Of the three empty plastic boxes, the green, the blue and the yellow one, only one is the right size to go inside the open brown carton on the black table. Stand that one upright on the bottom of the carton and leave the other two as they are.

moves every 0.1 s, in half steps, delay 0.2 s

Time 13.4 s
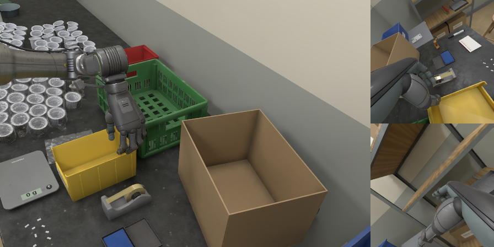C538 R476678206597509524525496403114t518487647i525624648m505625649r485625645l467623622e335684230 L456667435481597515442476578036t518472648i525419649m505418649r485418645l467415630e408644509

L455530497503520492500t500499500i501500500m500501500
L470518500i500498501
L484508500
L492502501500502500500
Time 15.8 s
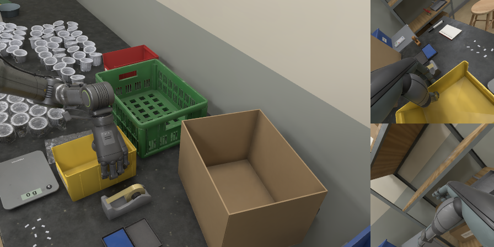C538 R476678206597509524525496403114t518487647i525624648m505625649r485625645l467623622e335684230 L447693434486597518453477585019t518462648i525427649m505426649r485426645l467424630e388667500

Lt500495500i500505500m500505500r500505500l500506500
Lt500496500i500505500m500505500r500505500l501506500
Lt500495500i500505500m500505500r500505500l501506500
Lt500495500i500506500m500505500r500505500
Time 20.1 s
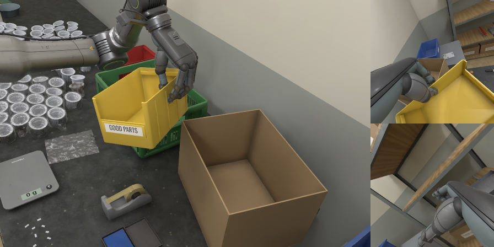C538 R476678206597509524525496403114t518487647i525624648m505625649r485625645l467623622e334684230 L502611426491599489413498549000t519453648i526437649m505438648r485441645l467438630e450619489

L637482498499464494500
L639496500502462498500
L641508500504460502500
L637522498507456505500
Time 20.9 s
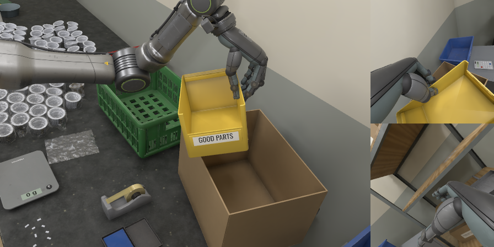C538 R476678206597509524525496403114t518487647i525624648m505625649r485625645l467623622e334684230 L547610425496599487400497508000t519453648i527437649m505438648r485441645l467438630e470616456

L574542493514466513500
L554532496511474509500
L536524498511482505500
hold
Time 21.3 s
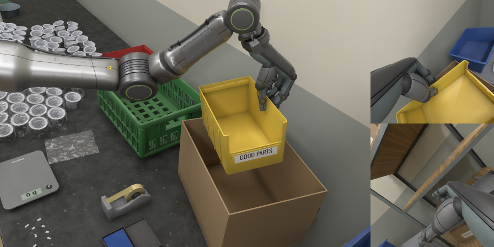C538 R476678206597509524525496403114t518487647i525624648m505625649r485625645l467623622e334684230 L562617423490599491402489487000t519453648i527437649m505438648r485441645l467438630e475610441

L506506501504494502500i496523489m501505498
hold
L498498502
hold
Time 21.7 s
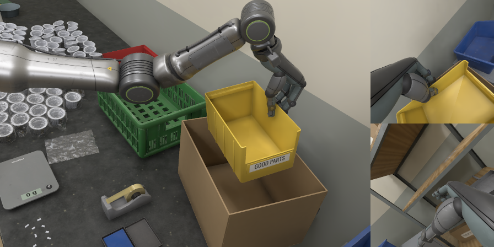C538 R476678206597509524525496403114t518487647i525624648m505625649r485625645l467623622e334683230 L566620423489599494403488480000t519452647i525436649m505438648r485441645l467438630e476609437

hold
L498508500
L496520500
L496540500500502502500
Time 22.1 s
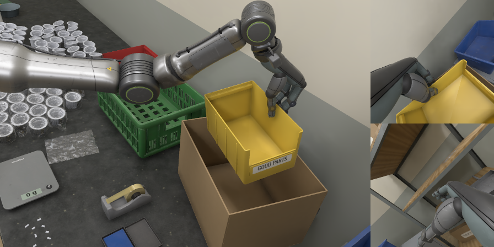C538 R476678206597509524525496403114t518487647i525624648m505625649r485625645l467623622e334683230 L566620423489599495403488480000t518452647i524436649m505438648r485442644l467438630e476609437

L496558502
L496576500500504502500
L496590500500504502500
L496600500
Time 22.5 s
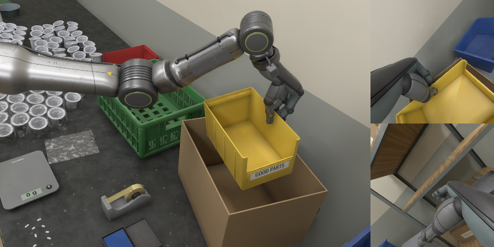C538 R476678206597509524525496403114t518487647i525624648m505625649r485625645l467623622e334683230 L566629423489599495403488481000t518452647i524436649m505438648r485442644l467438630e474615438

L496604502500502502500
L496604502500502500500
L496604500
L496606500
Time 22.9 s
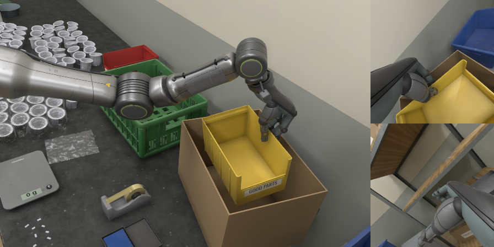C538 R476678206597509524525496403114t518487647i525624648m505625649r485625645l467623622e334683230 L566646423488599496402488482000t518452647i524436649m505438648r485442644l467438630e471626439

L496606500
L496606500
L498604500
L498598500
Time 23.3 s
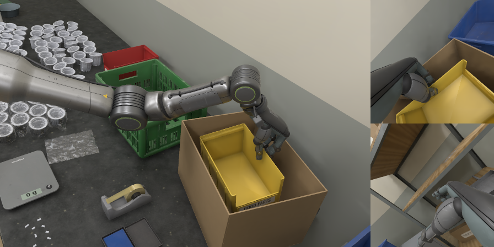C538 R476678206597509524525496403114t518487647i525624648m505625649r485625645l467623622e334683230 L566664423489599496402488483000t518452647i524436649m505438648r485442644l467438630e467636439

L496590502
L496576500
L496562500
L496546500t501465482i499524488r501505498
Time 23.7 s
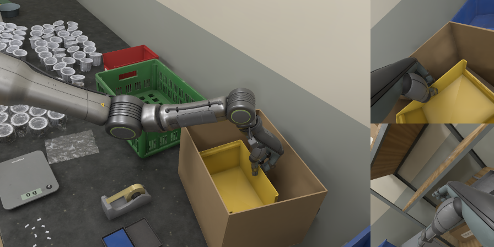C538 R476678206597509524525496403114t518487647i525624648m505625649r485625645l467623622e334683230 L566679423489599496402488483000t518452647i524436649m505438648r485442644l467438630e464643438

L498536500
L496532502
L498528500
L496524500
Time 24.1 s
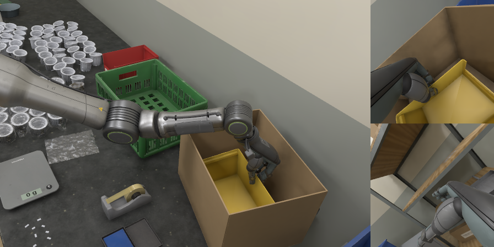C538 R476678206597509524525496403114t518487647i525624648m505625649r485625645l467623622e334683230 L566687423489599496402488483000t518452647i524436649m505438648r485442644l467438630e463646437

L496522500
L496518500
L498512500
L498506500
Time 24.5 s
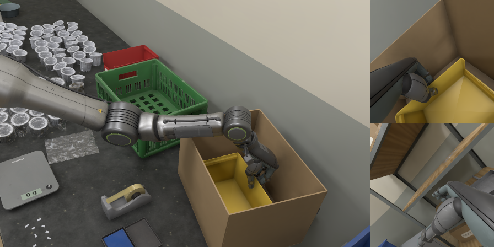C538 R476678206597509524525496403114t518487647i525624648m505625649r485625645l467623622e334683230 L566691423488599496402488483000t518452647i524436649m505438648r485442645l467438630e462647436

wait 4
L496500502t500482493i500513495m500502499r500502499
Lt500499500i500501500m500501500r500500501
Lt500501500i500499500m500499500r500499500l500499500
hold
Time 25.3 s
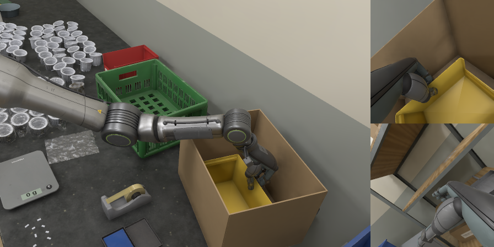C538 R476678206597509524525496403114t518487647i525624648m505625649r485625645l467623622e334684230 L566692423488599496402488483000t518452647i524436649m505438648r485442645l467438630e462647436

Lt500500499i500499499m500498499r500499499l500498500
Lm500498500r500498500l500498500
Lt500504500i499495500m500495501r500494500l500495500
Lt499509500i500491500m500491501r500488500l500489500
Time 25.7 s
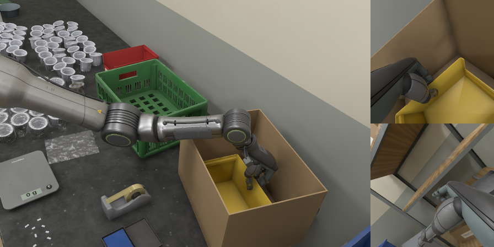C538 R476678206597509524525496403114t518487647i525624648m505625649r485625645l467623622e334684230 L565692423488599496402488483002t518455647i524434649m505436648r485441644l467437630e462647436

Lt499510500i501491500m500490500l500491500
Lt500506500i501495500m500493500r500489500l501492500
Ll500494500
hold
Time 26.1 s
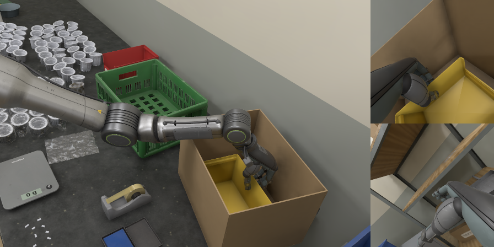C538 R476678206597509524525496403114t518487647i525624648m505625649r485625645l467623622e334684230 L566692423488599496402488483020t517464647i524425649m505426649r485429644l467426630e462647436

L498490500t500503500i500497500m500496500r500495500l499494500
L498478500i500496500
L498456500
L498432500
